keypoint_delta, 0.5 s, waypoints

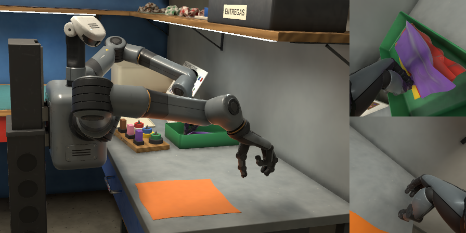R 249 443 1189, 7 100 2, 95 -7 29, 48, tips 17 14 124, 26 79 125, 6 79 125, -13 40 67. L 77 523 1825, -34 92 17, -87 -24 -44, 0, tips 16 -44 123, 24 -50 125, 6 -47 125, -14 -43 57. Base. Camera 549, 1 24 97, 100 -5 0

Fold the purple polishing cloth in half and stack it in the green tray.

R500500499496500498504499503t500500500i500501500m500500500r500500500 L487500496502500500502500500t506469484i498518491m500514491r500501500 B500500500
